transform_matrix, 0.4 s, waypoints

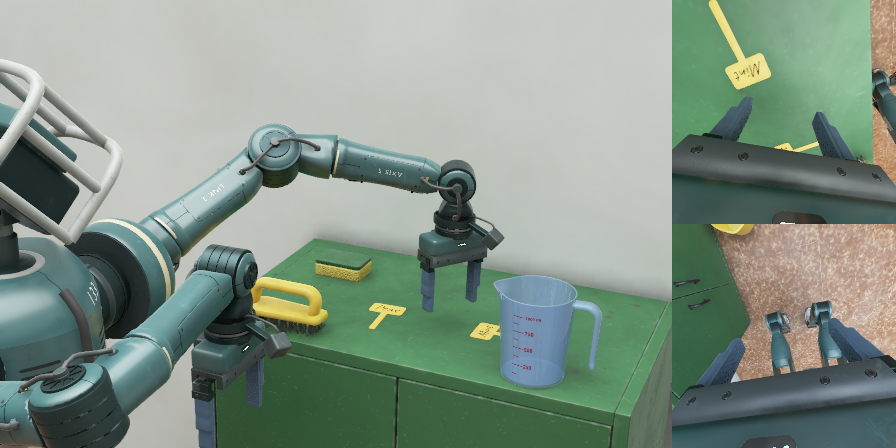R 350 40 996, 0 0 -100, 0 -100 0, 110. L 455 588 966, -1 -2 -100, -56 -83 2, 80. Camera 1022 -1065 1747, -40 85 -35, 90 43 1
right matrix: 1.000 -0.001 0.001 0.350 -0.001 -1.000 0.002 0.040 0.001 -0.002 -1.000 0.996; gripper: 0.110
left matrix: 0.826 -0.563 -0.006 0.455 -0.563 -0.826 -0.016 0.588 0.004 0.016 -1.000 0.966; gripper: 0.080

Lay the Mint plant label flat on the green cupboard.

right matrix: 1.000 -0.001 0.000 0.350 -0.001 -1.000 0.002 0.040 0.000 -0.002 -1.000 0.996
left matrix: 0.994 -0.106 -0.002 0.485 -0.106 -0.994 -0.011 0.618 -0.001 0.012 -1.000 0.957
